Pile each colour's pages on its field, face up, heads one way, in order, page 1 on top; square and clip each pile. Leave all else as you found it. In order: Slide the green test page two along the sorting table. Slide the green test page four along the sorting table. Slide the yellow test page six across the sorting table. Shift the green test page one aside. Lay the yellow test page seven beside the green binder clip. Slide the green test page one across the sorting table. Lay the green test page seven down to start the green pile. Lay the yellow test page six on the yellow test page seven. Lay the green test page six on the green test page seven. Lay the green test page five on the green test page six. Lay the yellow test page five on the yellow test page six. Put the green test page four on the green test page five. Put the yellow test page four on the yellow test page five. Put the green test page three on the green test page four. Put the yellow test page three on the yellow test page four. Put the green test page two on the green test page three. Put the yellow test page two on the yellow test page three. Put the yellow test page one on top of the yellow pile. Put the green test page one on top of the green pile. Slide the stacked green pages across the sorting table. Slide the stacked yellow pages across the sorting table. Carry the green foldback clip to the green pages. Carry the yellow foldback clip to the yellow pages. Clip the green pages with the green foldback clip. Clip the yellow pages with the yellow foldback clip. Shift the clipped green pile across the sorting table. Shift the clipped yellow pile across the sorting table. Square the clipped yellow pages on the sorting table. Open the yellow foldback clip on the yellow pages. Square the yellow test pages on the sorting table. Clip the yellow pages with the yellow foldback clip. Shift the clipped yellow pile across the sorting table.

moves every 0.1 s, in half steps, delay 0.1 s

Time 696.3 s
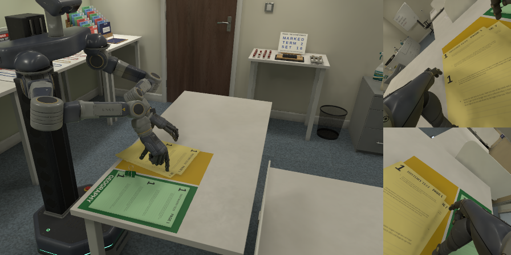C527 R467671507481598508591521463072t515488623i515606623m506544574r491540566l479539560e390600466 L464679569501600505401500516096t515536606i521370607m504370608r488369604l469375583e447635649

hold
R499498502 L499498502
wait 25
R502510496 L499510502499502497500
R507520490 L497522503499504497500
R507522490 L497522503
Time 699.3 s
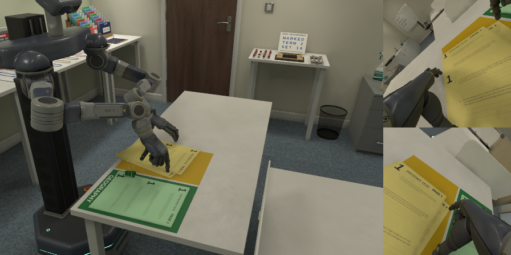C527 R467673507480598508590521463072t515488623i515606623m506544574r491540566l479539560e390601466 L465680569502600505401501517096t515536606i521370607m504370608r488369604l469375583e447635649

R502518495501498498500e500504500 L497516501500502500500
R499514497e500502500
R499510502
R505506504
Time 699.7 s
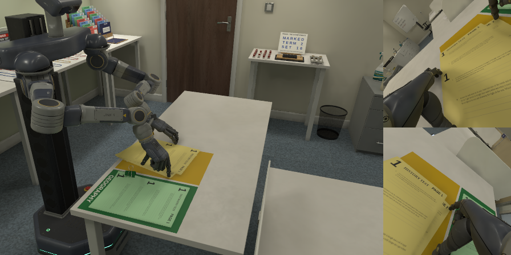C527 R468677505481598508591520464072t515488623i515606623m506544574r491540566l479539560e390602466 L464683569502600505402501518096t515537606i521370607m504370608r488369604l469375583e446637650

R508504506
R509504509
R509504509 Lt500500501
R509502509
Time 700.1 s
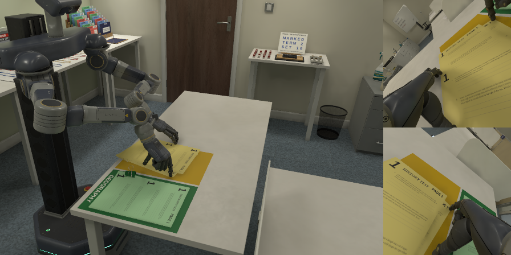C527 R470677506482598507591520464072t515488623i515605623m506544574r491540566l479539560e392603467 L464683569502600505402501518096t515537606i521370607m504370608r488369604l469375583e446637650

R509502509
R509502509 Lt500499500
R509502509
R509504509i501499500
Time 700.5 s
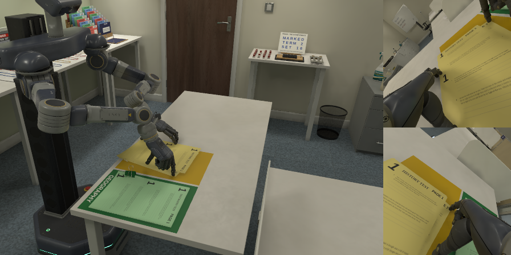C527 R473677508482598507591520464072t515488623i515605623m506544574r491540566l479539560e394603469 L464683569501600505402501518096t515537606i521370607m504370608r488369604l469375583e446637650

R509504509i501498501
R509502509i502497501
R507502510i502496501
R503504508i502495501
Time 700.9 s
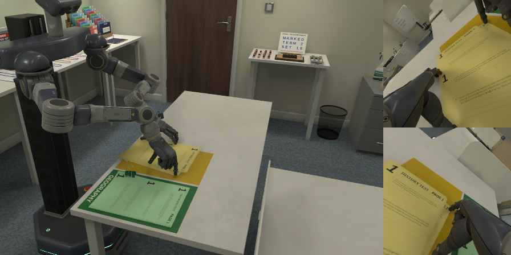C527 R476677509482598507591519464071t515488623i515603624m506544574r491540566l479539560e396604470 L464683569502600505402501518096t515536606i521370607m504370608r488369604l469375583e446637650

Ri501495502
R498504504501500503500i501494502
Ri501493502
hold
